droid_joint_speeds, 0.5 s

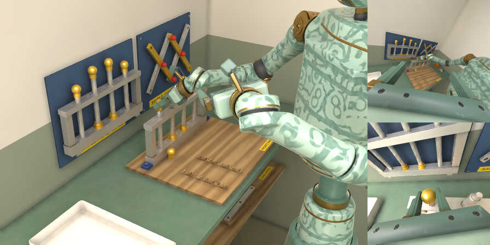R joints 12 41 -14 101 23 -77 -100, 520 -456 257, 68 -42 -60, -54 -84 -2, 32. L joints 69 48 -38 80 -71 98 -76, 483 203 620, -4 -98 -19, -98 0 20, 110. Torso joints 528. Base. Camera 806 1083 1057, -21 -84 -49, -97 25 0

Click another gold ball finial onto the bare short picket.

[-0.01, -0.01, -0.03, -0.06, -0.06, 0.08, 0.01, 1.00, 0.00, 0.00, 0.00, 0.00, 0.00, 0.00, 0.00, 0.00, 0.000, 0.000, 0.000, 0.000]
